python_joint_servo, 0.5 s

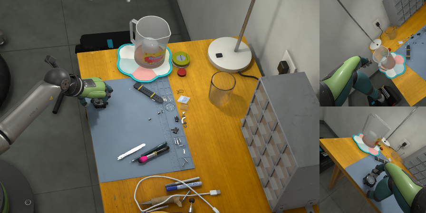R joints 27 14 -54 90 11 -57 29, 529 31 768, 8 5 -100, 88 46 10, 43, tips 15 19 124, 24 76 125, 6 78 125, -10 40 67, -22 39 60. L joints 34 39 -22 108 33 -89 30, 575 279 980, 0 0 -100, -100 -3 0, 96, tips 15 12 123, 21 -106 124, 4 -106 125, -13 -107 122, -28 -104 102. Camera 564 -1006 2131, 10 59 -80, 99 -5 9
right.servo_j([0.469, 0.241, -0.936, 1.565, 0.189, -0.988, 0.505])
right.gripper.move(0.043)
right.move_thumb(0.015, 0.019, 0.124)
right.move_index(0.024, 0.076, 0.125)
right.move_middle(0.006, 0.078, 0.125)
right.move_ring(-0.010, 0.040, 0.067)
right.move_little(-0.022, 0.039, 0.060)
left.servo_j([0.588, 0.681, -0.392, 1.892, 0.577, -1.548, 0.527])
left.gripper.move(0.096)
left.move_thumb(0.015, 0.012, 0.123)
left.move_index(0.021, -0.106, 0.124)
left.move_middle(0.004, -0.106, 0.125)
left.move_ring(-0.013, -0.107, 0.122)
left.move_little(-0.028, -0.104, 0.102)

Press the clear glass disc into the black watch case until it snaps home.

right.servo_j([0.455, 0.254, -0.937, 1.584, 0.194, -1.002, 0.506])
right.gripper.move(0.040)
right.move_middle(0.006, 0.073, 0.125)
right.move_ring(-0.010, 0.040, 0.066)
right.move_little(-0.021, 0.039, 0.059)
